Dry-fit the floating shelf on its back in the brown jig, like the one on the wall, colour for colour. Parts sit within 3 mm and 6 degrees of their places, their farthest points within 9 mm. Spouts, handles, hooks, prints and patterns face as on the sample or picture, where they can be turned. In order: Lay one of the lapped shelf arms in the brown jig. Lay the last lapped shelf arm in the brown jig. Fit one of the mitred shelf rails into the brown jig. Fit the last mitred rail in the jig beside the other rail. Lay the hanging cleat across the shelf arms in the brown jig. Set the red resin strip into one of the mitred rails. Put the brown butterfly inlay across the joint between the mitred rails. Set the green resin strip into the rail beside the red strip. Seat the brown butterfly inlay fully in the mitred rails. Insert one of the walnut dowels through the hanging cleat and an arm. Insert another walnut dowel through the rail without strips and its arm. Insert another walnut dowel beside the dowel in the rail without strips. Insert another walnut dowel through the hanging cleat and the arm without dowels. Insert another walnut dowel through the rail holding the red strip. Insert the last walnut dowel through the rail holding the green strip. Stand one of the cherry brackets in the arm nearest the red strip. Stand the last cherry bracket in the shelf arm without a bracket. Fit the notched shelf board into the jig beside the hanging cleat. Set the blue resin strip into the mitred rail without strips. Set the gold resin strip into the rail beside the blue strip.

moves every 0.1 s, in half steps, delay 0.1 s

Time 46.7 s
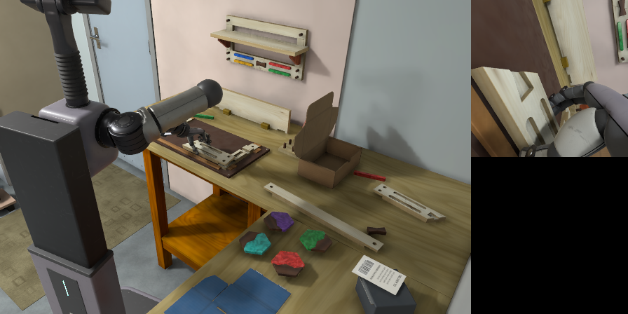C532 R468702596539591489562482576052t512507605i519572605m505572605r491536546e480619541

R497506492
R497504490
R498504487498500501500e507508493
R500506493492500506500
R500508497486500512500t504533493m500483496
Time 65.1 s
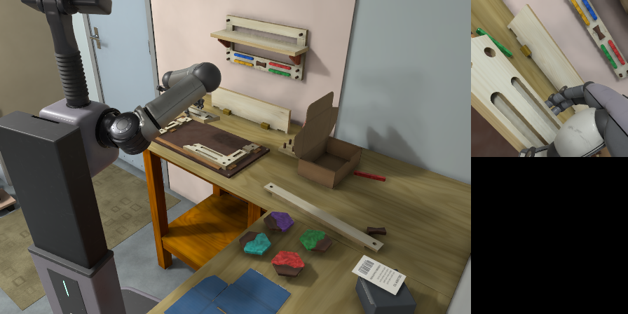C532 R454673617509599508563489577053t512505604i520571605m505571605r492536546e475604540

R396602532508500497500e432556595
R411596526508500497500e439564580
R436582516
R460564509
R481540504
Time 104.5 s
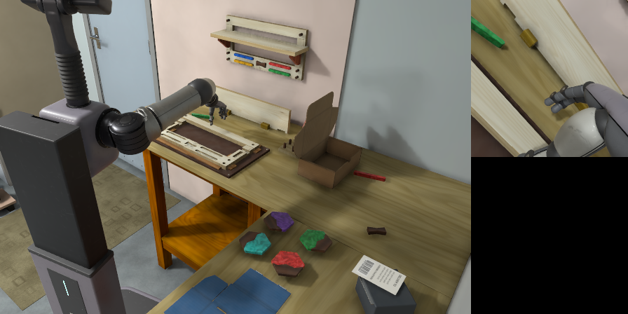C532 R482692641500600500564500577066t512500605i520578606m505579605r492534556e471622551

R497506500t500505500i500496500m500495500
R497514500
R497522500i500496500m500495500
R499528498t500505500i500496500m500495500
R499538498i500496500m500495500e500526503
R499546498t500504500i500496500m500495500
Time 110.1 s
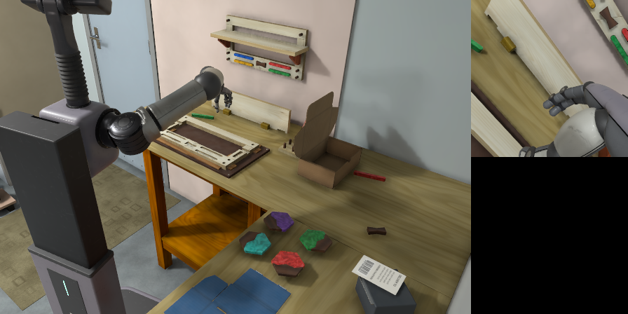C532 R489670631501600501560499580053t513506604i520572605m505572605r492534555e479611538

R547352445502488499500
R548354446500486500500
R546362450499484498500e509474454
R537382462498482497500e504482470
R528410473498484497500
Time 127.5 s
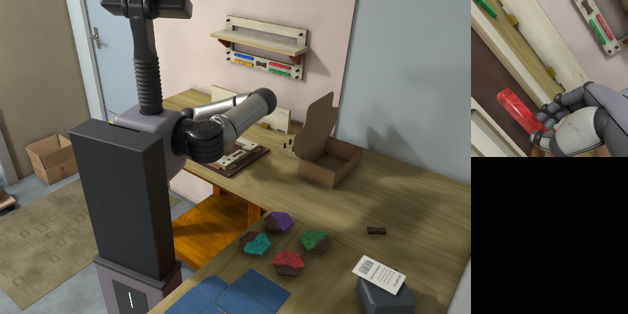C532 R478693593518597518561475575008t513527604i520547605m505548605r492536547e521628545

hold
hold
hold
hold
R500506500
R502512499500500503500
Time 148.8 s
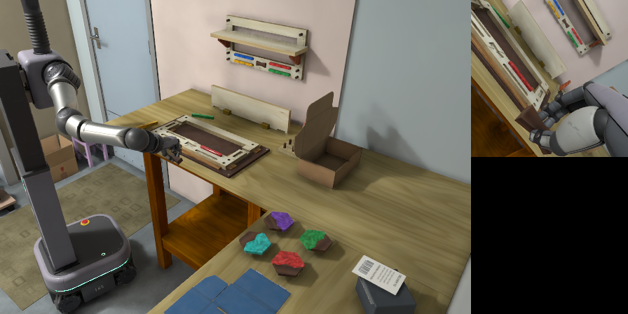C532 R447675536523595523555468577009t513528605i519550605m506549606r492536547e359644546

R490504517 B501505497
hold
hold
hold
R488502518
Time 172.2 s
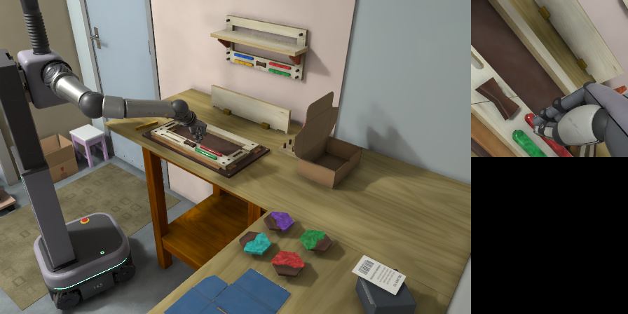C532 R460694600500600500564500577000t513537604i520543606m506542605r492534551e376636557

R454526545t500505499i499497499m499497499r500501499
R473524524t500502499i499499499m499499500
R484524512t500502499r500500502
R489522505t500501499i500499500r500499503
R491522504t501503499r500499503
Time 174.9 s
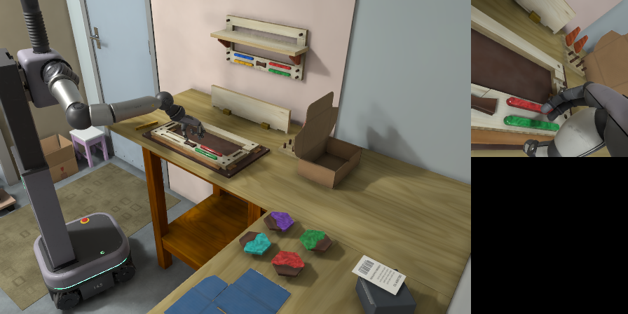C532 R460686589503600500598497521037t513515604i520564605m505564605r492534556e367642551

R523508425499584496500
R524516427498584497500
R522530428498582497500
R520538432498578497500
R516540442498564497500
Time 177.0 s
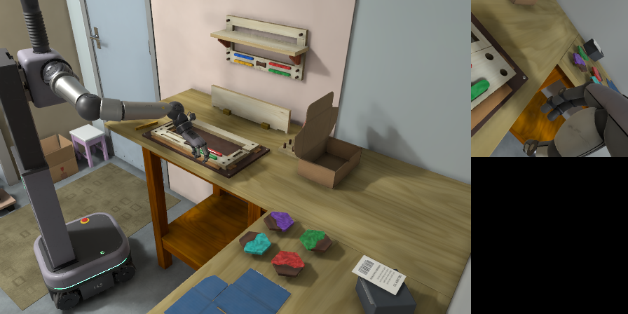C532 R468694564505600496576493436037t513515604i520564605m505564605r492534556e376636557

B500498501
B498493506
B496486512
B494478518
B493471524
B492464530
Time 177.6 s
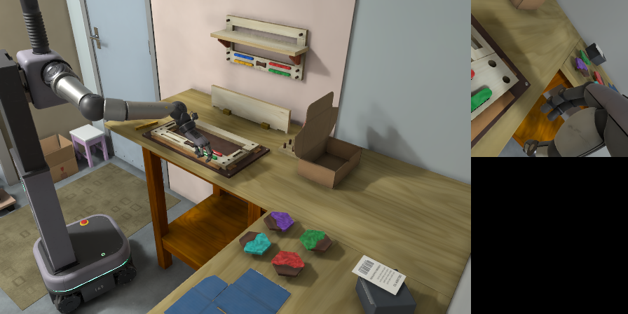C532 R472694565505600496578493438037t513515604i520564605m505564605r492534556e380636554

B490457536
B489451540
B488447544
B487442548
B487439552
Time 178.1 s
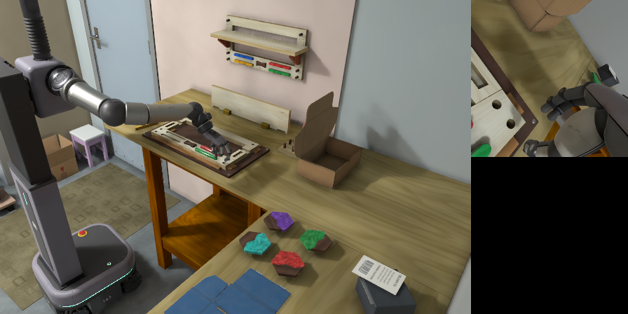C532 R490694568506600497586493450037t513515604i520564605m505564605r492534556e401635544

B487436554
R504506482 B485433555
R518512494 B485431556
B486431557
B486432557
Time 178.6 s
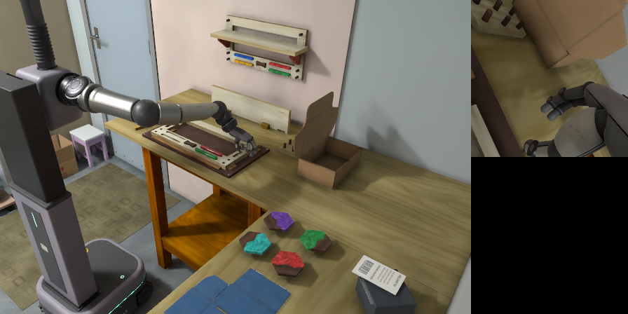C532 R518695577506600498595494471037t513515604i520564605m505564605r492534556e441635536

B486433556
B486435554
B487438552
B487442549
B488446545
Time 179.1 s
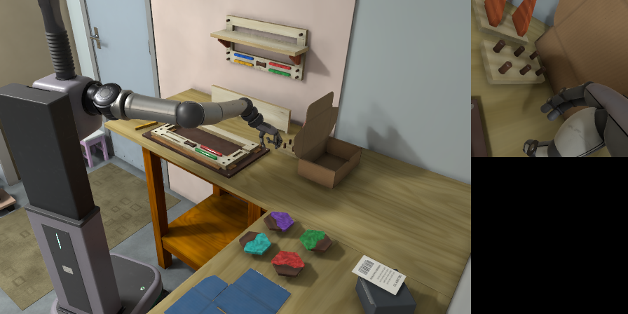C532 R541695592506600499599494491037t513515604i520564605m505564605r492534556e473635536

B489452540
B491458535
B492464531
B493470525
B494477519
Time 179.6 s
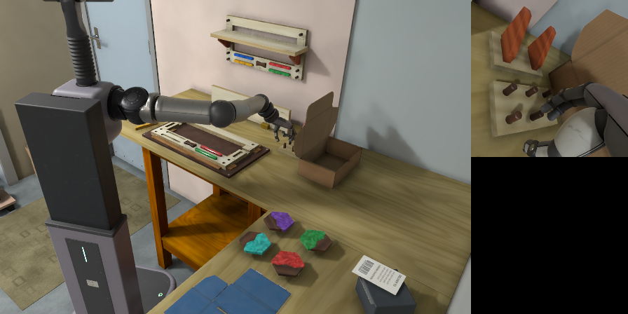C532 R554695605506600500600494505037t513515604i520564605m505564605r492534556e493635539

B496485513
B498493507
hold
hold
hold
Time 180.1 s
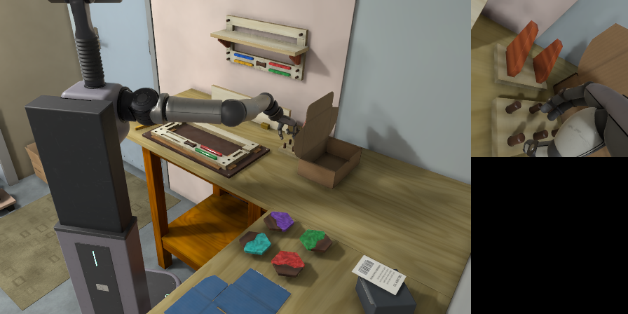C532 R557695608506600500599494508037t513515604i520564605m505564605r492534556e497635540

hold
hold
hold
hold
R493502500t500505500i500495500m500495500
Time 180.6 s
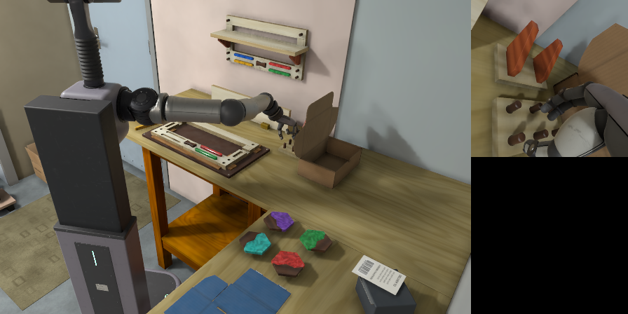C532 R557695608506600500599494508037t513515604i520564605m505564605r492534556e497635540

R491508501
R487514499500498500500i500495500m500495500
R486518500t500504500i500495500m500495500
R487526499i500495500m500495500
R493532500t500503500i500495500m500495500
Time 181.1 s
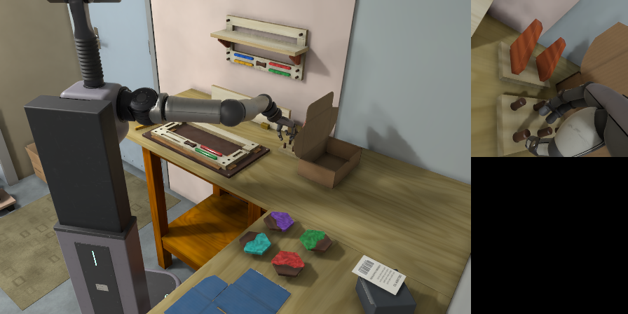C532 R556697608506600500599494509026t513520604i520558605m505558605r492534556e497635539

R496530501t500504500i500495500m500495500
R497524500i500495500m500495500
R497514500t499504500i500495500m500495500
R497508500t499504500i500495500m500495500
Rt500504500i500495500m500495500
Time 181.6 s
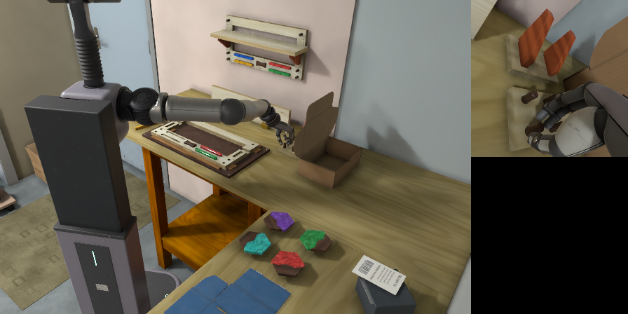C532 R555702608506600500599494509012t513525604i520550605m505550605r492534556e497634541

Rt500504500i500495500m500495500
Rt500505500i500494500m500495500
Rt500502499i500498499m500499499
Rt501506498i499497498m500498498r500500499
Rt501511496i498496497m500496497r500500497
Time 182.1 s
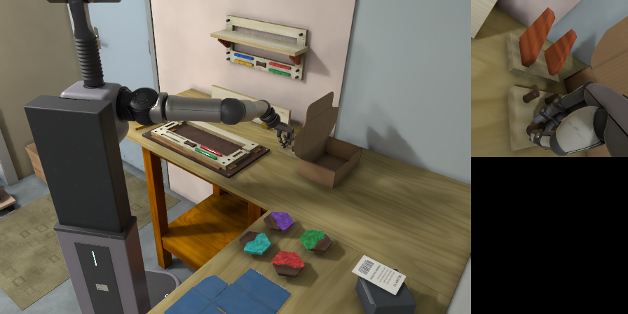C532 R555703608506600501599494509005t512527605i520545606m505545606r492534556e497634541

Rt502512496
Ri499494498m500495498
Rt501510497r500500498
Rr500500498
R499496498r500500498
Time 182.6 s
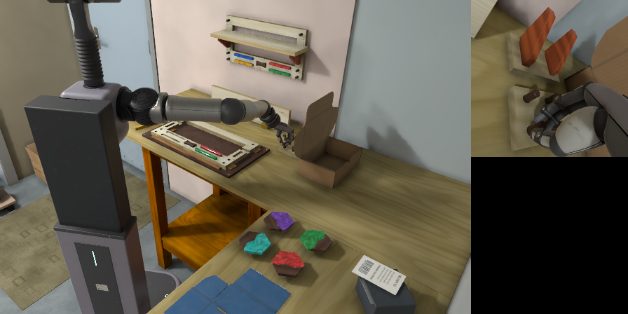C532 R555703608506600501599494509003t513529604i521546605m505545605r492534552e497634541

R500494500
Rr500500498
hold
hold
R497476500r500501498
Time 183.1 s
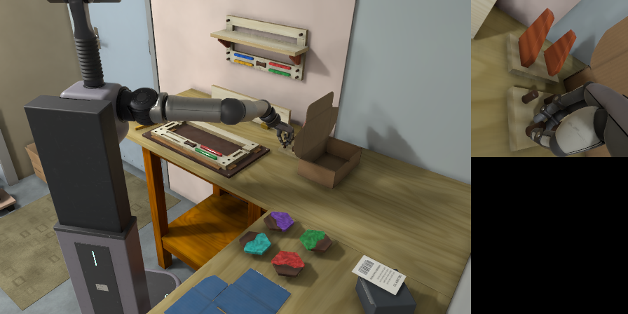C532 R555702608506600501599494509003t513529604i521546605m505545605r492534550e497634541

R496454501
R483432507500498500500
R464426518500494500500
R429440538500486500500r500501499
R394460558500478500500
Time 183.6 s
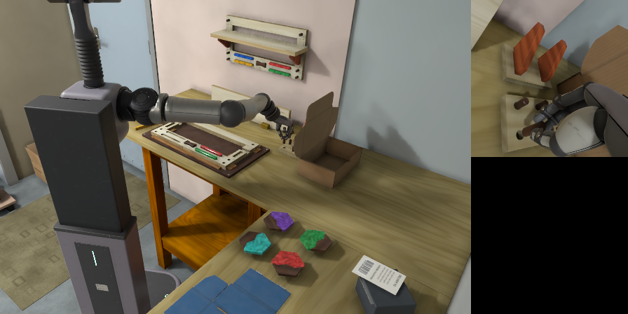C532 R553694609506600501599494510003t513529604i521546605m505545605r492535548e497635538

R368480574500474500500
R356490580500470500500
R350496582500470500500
R348498583498470501500
R347498584498470501500
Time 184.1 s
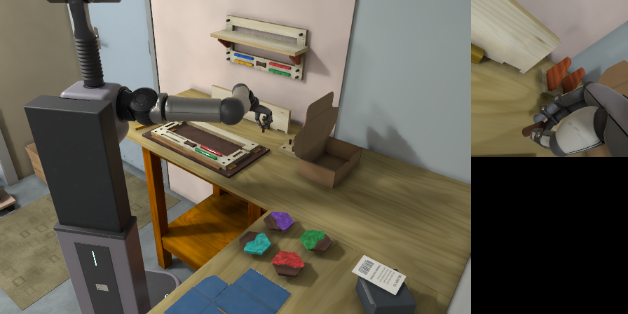C532 R529689623506600502596493527003t513529604i521546605m505545605r492536547e497633541

R347498584498470501500
R345498583500470500500
R345500583500470500500e479460601
R347500582501470502500
R345500583501468502500
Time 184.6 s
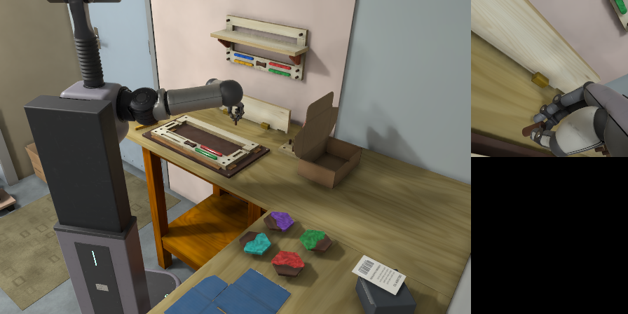C532 R497689642506600503588493548003t513529604i521546605m505545605r492536547e494623563

R347498584501468502500
R347498584500468500500
R347498584500470500500e434482611
R347500582500470500500e428490605
R353500580501470502500e423500599
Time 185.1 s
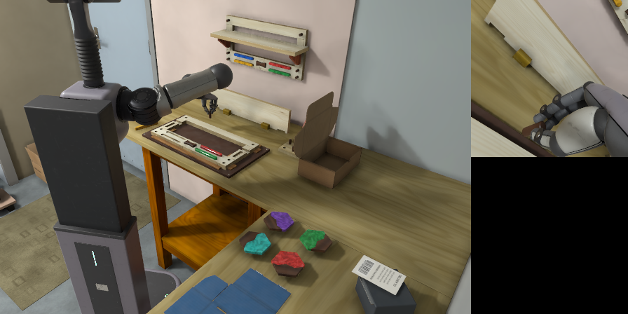C532 R470689658505600504577493564003t513529604i521546605m505545605r492536547e486618581

R363504573501472502500e424502586
R390514559501478502500e435510568
R420522540500484500500
R455520522
hold
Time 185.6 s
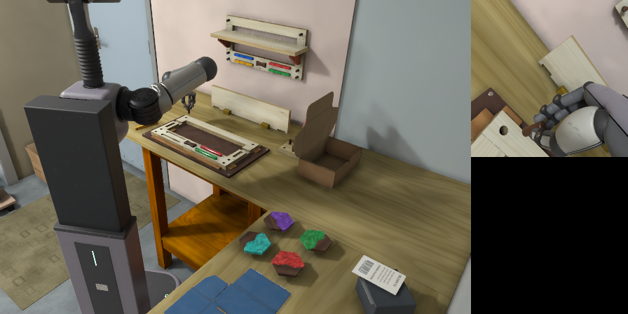C532 R445691672504600504565494576003t513529604i521546605m505545605r492536547e472618597

hold
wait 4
R498498497
hold
hold
R499498498t501510497i498493497m500496498
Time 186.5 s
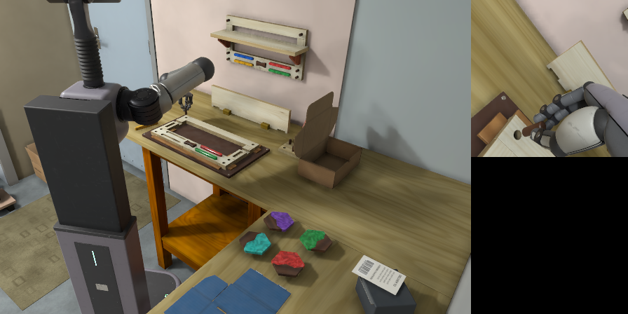C532 R443692673504600505563494577003t513529604i521546605m505545605r492536547e470619599

hold
hold
R499506498500500507500
R499514498499500513500
R499518498
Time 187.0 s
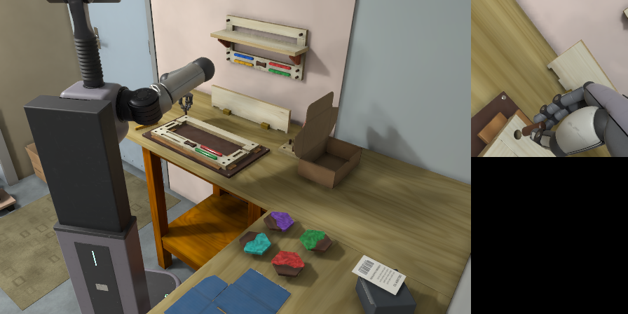C532 R443693673502600504564496577003t513529604i520545605m506545605r492536547e471620598

R499518498500500507500
R497514500
R497512500
R499512498
R499512498
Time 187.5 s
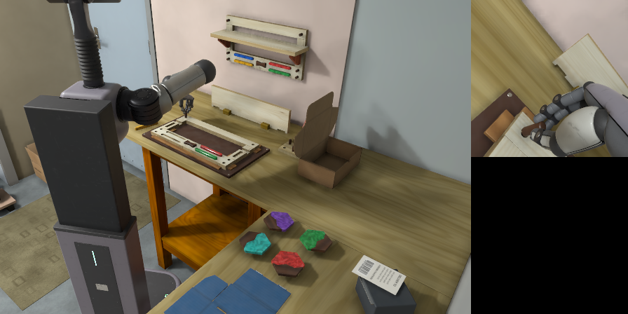C532 R443696673498600505564498577003t513529604i520545605m506545605r492536547e472621598

hold
hold
hold
R496510498t502513496m499495498
R496516498t502518493i497491496m499493496
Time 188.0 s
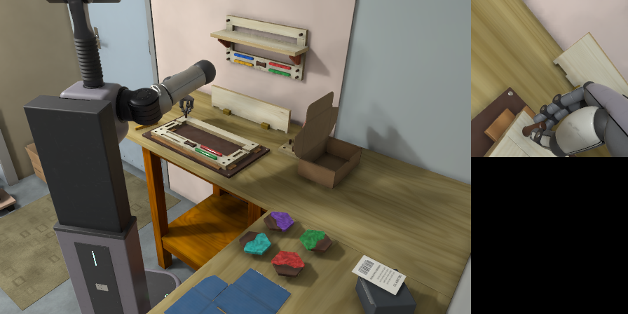C532 R443697673498600505564497577003t513529604i520545605m506545605r492536547e472622599

R496520498t503519493i497490496
R497524500m499492496
R496526498i497489495
R498528497
R498524497
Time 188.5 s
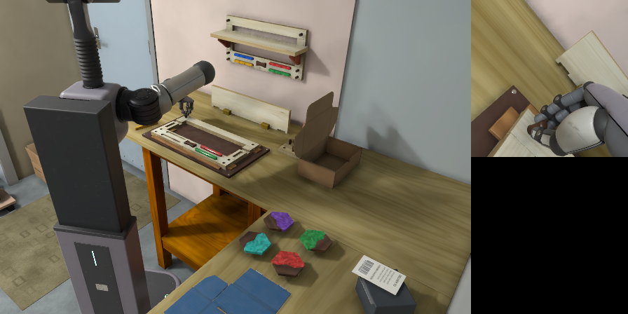C532 R443700673498600505564497577002t513531604i519546605m504544604r492536547e471623599

Rt501517493i498487494m501494497
R499512498
R499506498
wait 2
R497502500t499513495i499490496m500496498
R497498500t499504499i500497499m500499500
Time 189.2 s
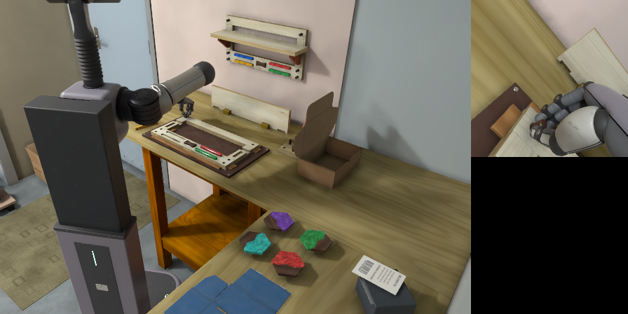C532 R443701673498600505564497577002t515531604i520547605m505544604r492536547e471623599

R497484500t500499500i499501500m500501500
R498470501497500500500t500498500i499502500m500502500
R496466501494500499500t500497500i500503500m500503500e500486497
R493470500490500497500t500496500i500504500m500504500e496488501
Rt499491500i500509500m500513500r500499504e495496503
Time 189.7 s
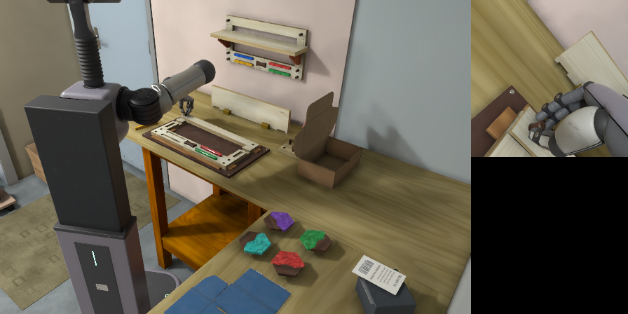C532 R443697673499600502564499577009t515527604i520551606m505548605r492536547e471621599

Rt498494500m500514499r500498505
R496498498m500509500r500498505
Ri500501500m500502501r500499505
Rm500499501
hold
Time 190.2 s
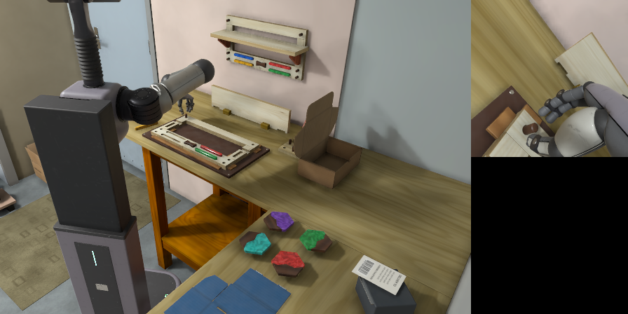C532 R442696673500600500564500577025t513521604i520558606m505559605r492533554e470621599

Rt500504501i500495500m500496500
R499496498i500494500m500495500r500500501
Ri500494500m500495500
R500496500t499505500i500494500m500494500
R498496501t499506500i500494500m500494500
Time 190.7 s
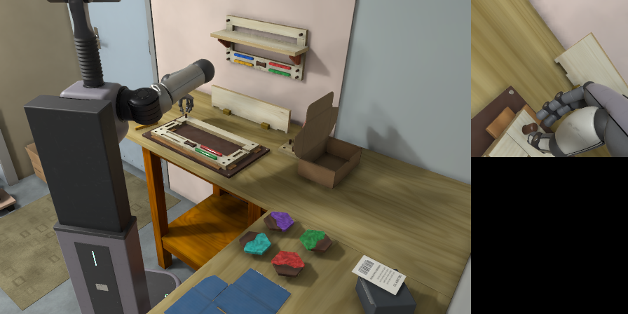C532 R442696673500600500564500577014t513525605i520551606m505553606r492533556e471621599

R500498503502500499500t500506500i500494500m500494500
Rt500506500i500493500m500494500
R498504501t500506500m500494500
R497506500t500506499i500496499m500494499
R497510500t500505498i499496498m500497498
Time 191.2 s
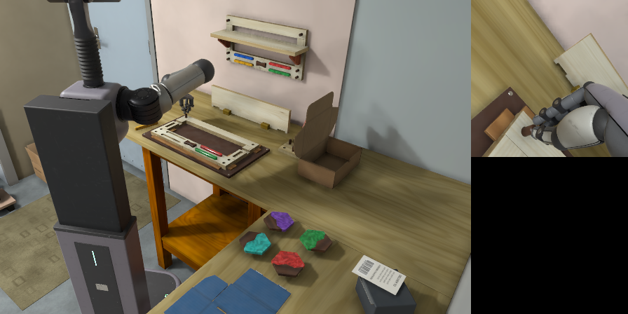C532 R443696673500600500564500577000t513534605i520543606m505544606r492533556e470621600

R497514500t501510497i499495498m500496498r500500498
R499518498t501509497r500500497
R499520498t501504499i499498500m500498500
R498528497t501507497i499495498m499498499r500500498
R499536498r500501498
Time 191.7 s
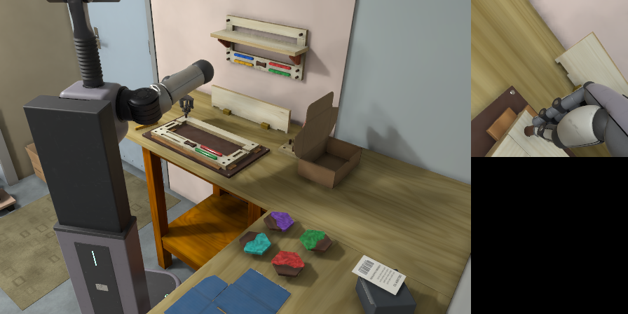C532 R443698673500600501564499577000t512535604i520542605m505542604r492534553e470622600

R499534498497500500500
Rt501507498
R502524499
R502514499t502508498
R502508499
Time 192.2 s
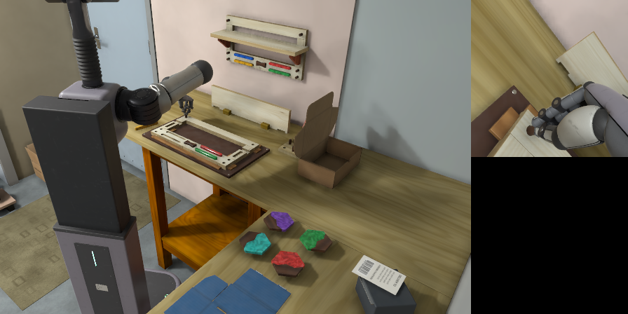C532 R442698673500600501564499577000t512536604i521540605m505542603r492535551e469622601

R502502499t502510497i498495499m500497500r500501498
R502500499t502511496m500496499
Ri497494498
Rt501506498i498497499m500499500
hold
Ri499499499r500499501
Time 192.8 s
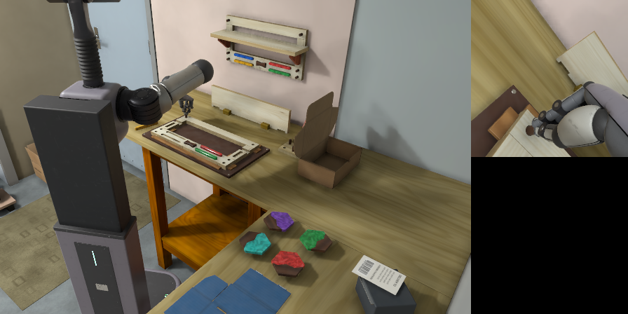C532 R442698673500600500564500577000t512536604i519540605m505541604r492535550e470622600

Rt501508497i499498499m500498499
hold
R499498498t501503498i501504501m500502500r500500501
R499494498t501494500i501510501m500509501r500499504
Rt501488500i502515501m500514501r500499505
Rt501487501i500510499
Ri500509500
Rt500496500
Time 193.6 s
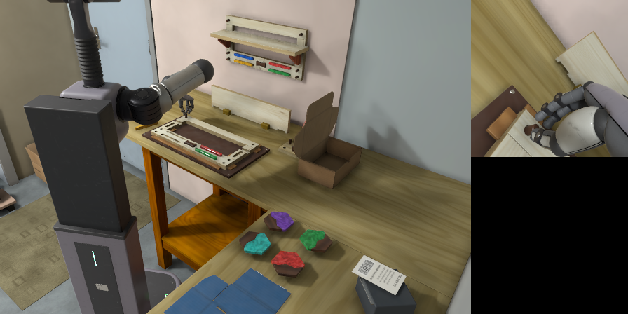C532 R443698673500600500564500577013t513527604i520551605m505553605r492533555e470621600

Ri500503500
hold
hold
hold
R498508497
R497516495
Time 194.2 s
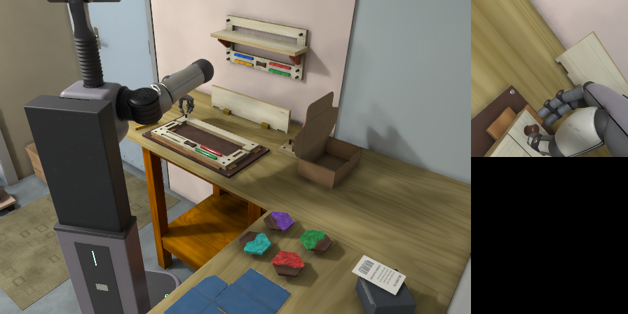C532 R443698673500600500564500577020t513523604i520556605m505556605r492534555e470621600

R497520495
R496516498
R496510498
hold
hold
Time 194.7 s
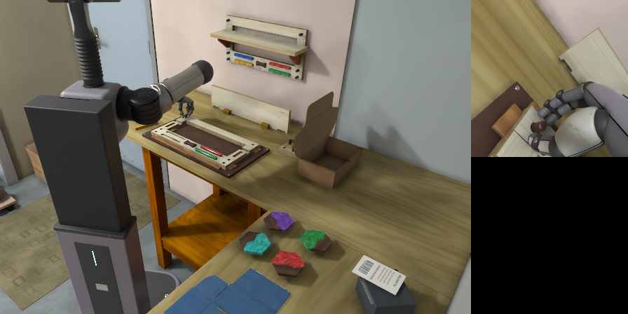C532 R442701673500600500564500577020t513523604i520556605m505556605r492534555e469623601

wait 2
R499500498t500505500i500495500m500496500
hold
Ri500495500m500496500
Rt500504500i500495500m500495500
Rt500504500i500495500
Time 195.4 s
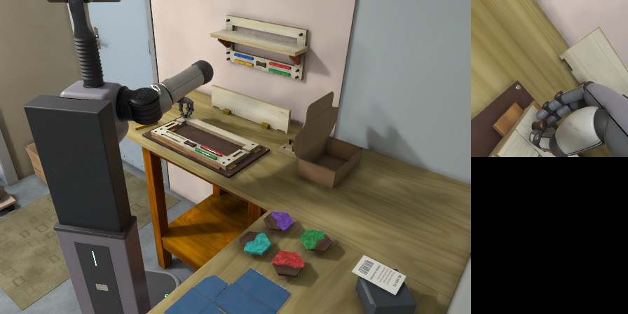C532 R442701673500600500564500577012t513527604i520551605m505552605r492534555e469623601

R497496500i500495500m500495500
Rt500504500i500499500m500495500
Rt500499500m500495500
Rt500503499i499497499m500499499
Rt500508497i499494498m500498498r500500499
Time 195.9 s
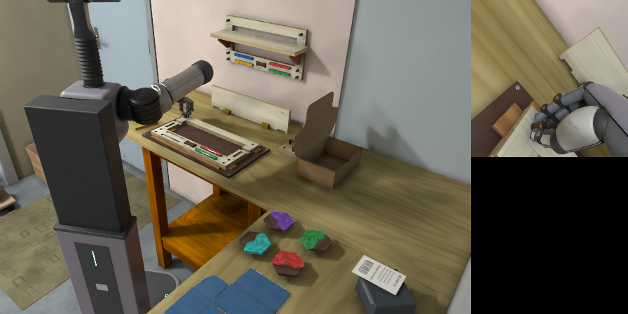C532 R443701673500600500564500577005t513529605i520548606m505547606r492534555e469623601

Rt501510497r500500497
Rm500497498
hold
Rm500496498r500500498
Rt500504499i499498499m500498499r500500499
Rt500499500i499500500m500500501r500500501
Rt500498500i500502500m500502500
Rt500497500i500503500m500503500
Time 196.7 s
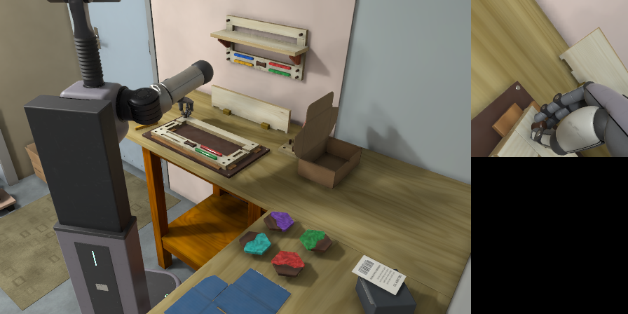C532 R442701673500600500564500577006t513529605i520548606m505548606r492534553e469623601

Rt500497500i500504500m500504500
Rt500494500i500508500m500508500
Ri500506500m500506500r500500501
Rt500497500r500500502
hold
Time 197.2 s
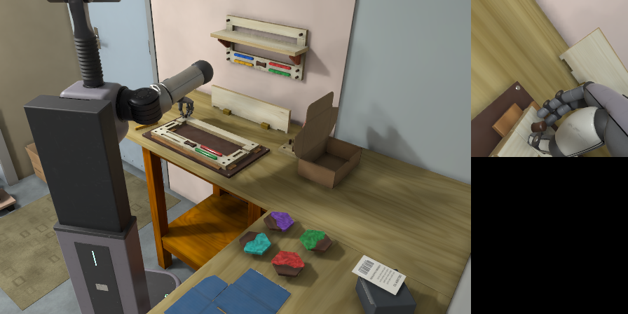C532 R442701673500600500564500577019t513523605i521555605m505555605r492534553e469623601

hold
hold
Ri499500500
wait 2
R499478498t500492500i500508500m500508500e507494493
R502458496e514484485
R524442485502504499500t500493500e528478473
R552440473502510499500
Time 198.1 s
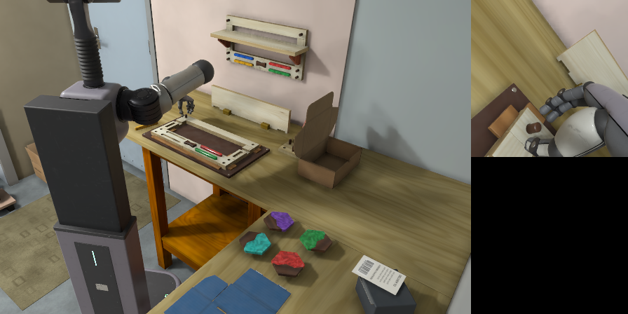C532 R443698673500600500564500577033t512516605i520563606m505563605r492534555e470622600

R591456455502518499500
R620472442502524499500
R639488433502526499500e573502413
R648494429500528497500e572508405
R650498428500530497500e567516401
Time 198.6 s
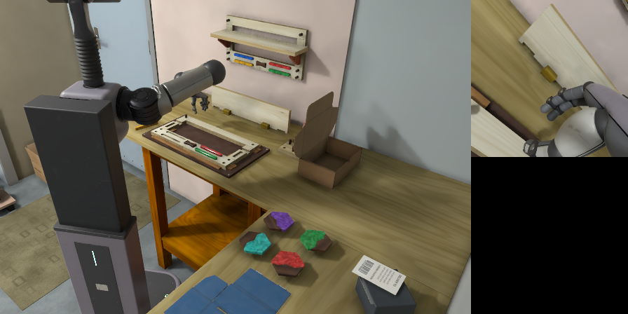C532 R466691662501600501575498566036t512515605i520564605m505564605r492534555e484619584

R652498427500530497500
R649500426500530497500
R652500427500530497500
R652500427500528497500
R652500427500528497500
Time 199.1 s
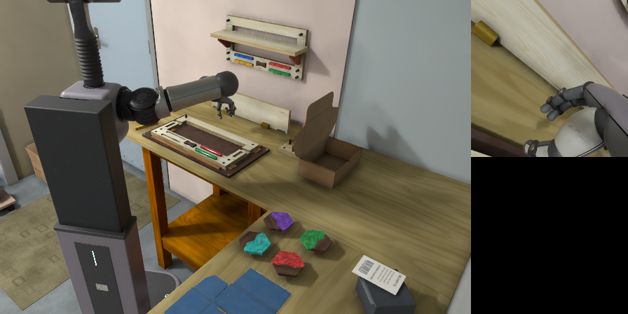C532 R497691647503600502587497550036t512515605i520564605m505564605r492534555e494622565

R652500427500530497500
R652500427502530499500
R652502427500530497500
R653500428500530497500
R652500427500530497500
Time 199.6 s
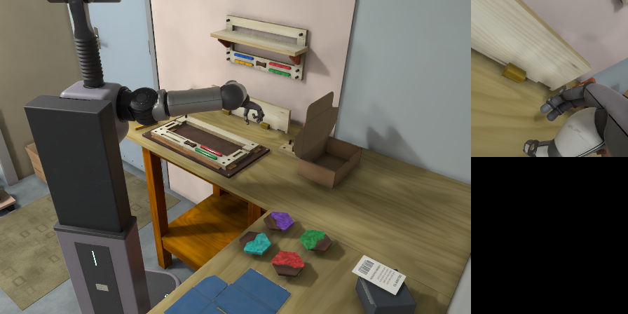C532 R525691634504600502594496533036t512515605i520564605m505564605r492534555e497627553

R650500428500530497500
R647500430500528497500
R636504436500526497500
R609510447500520497500
R577516463500516497500e500508517
